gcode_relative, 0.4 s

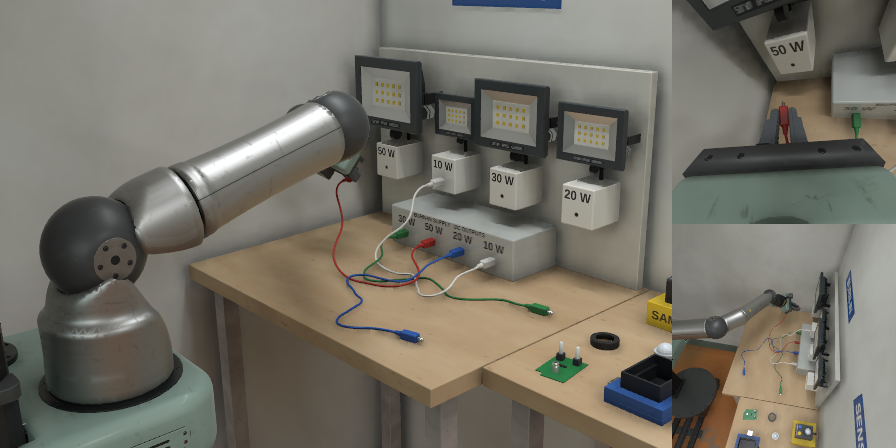R 746 430 143, 72 35 -60, 22 -94 -27, 13. Base. Camera -291 -888 573, 57 76 -30, 79 -61 -4

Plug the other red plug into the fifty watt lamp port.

G91 G1 X35.3 Y0.3 Z-2.5 A1.8 B2.0 C-10.6 S0.0
